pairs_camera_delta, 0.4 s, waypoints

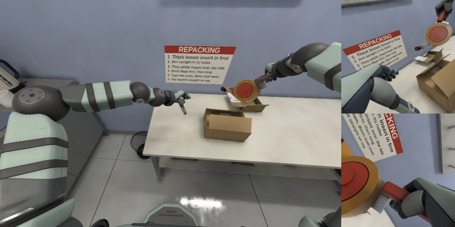R 463 -161 544, 42 45 79, 13 -89 44, 0, tips 14 34 102, 14 44 103, 4 28 91, -7 21 81. L 80 -44 569, 57 55 61, -26 82 -50, 81, tips 13 9 104, 18 -88 105, 3 -87 105, -11 -88 102. Base. Head 2 46. Camera 647, 0 -69 -72

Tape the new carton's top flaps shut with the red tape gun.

R: position x=+25 y=+0 z=-14 rotation rx=-0.6 ry=-2.3 rz=-17.1 thumb thumb_x=+3 thumb_y=+17 thumb_z=-8 index index_x=+2 index_y=-12 index_z=-5 middle middle_x=+0 middle_y=-5 middle_z=-6 ring ring_x=+0 ring_y=-4 ring_z=-5 | L: position x=+100 y=-8 z=+21 rotation rx=+0.1 ry=+0.1 rz=-0.3 thumb thumb_x=+0 thumb_y=+0 thumb_z=+0 index index_x=+0 index_y=+0 index_z=+0 middle middle_x=+0 middle_y=+0 middle_z=+0 ring ring_x=+0 ring_y=-1 ring_z=+1 | base forward=+0 left=+0 turn_left=+0.0 | head pan=+0.1 tilt=+0.1
